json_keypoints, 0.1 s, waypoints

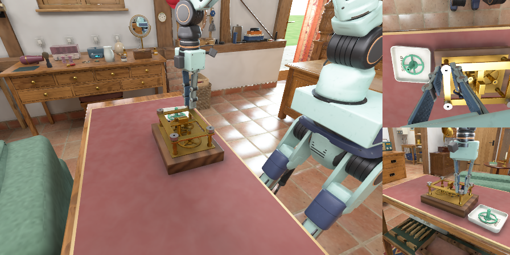R 447 -235 134, 1 0 -100, -22 98 0, 22. Base. Camera 673 398 428, -29 -81 -52, -94 35 -1
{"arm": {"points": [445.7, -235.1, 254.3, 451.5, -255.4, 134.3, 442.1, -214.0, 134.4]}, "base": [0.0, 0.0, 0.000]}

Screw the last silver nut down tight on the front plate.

{"arm": {"points": [446.1, -235.3, 254.4, 452.9, -261.8, 134.3, 440.7, -207.5, 134.5]}, "base": [-0.3, 0.1, 0.000]}
